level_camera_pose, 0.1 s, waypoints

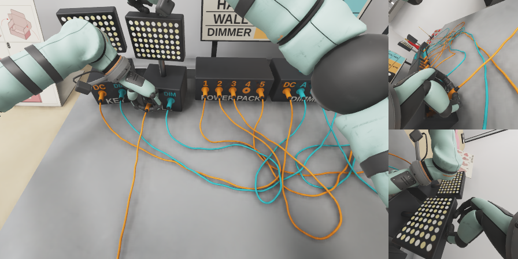R -84 165 445, 21 82 53, -93 -1 38, 7, tips 14 26 89, 15 54 90, 5 36 62. L -123 369 353, 0 100 1, -100 0 9, 0, tips 15 -30 89, 16 -47 91, 6 -37 53. Base. Head 0 34. Camera 1205, 0 79 61, 100 0 0
R479541361521582553407499538007t500500500i500500500m500500500 L469592338500600501400500509000t500500500i500500500m500500500 B500500500 E500500

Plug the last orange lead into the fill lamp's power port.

R479543361521581554407500536000t502507498i501493498m500500496 L469592339500600501400500509000t503482490i504519486 E499499
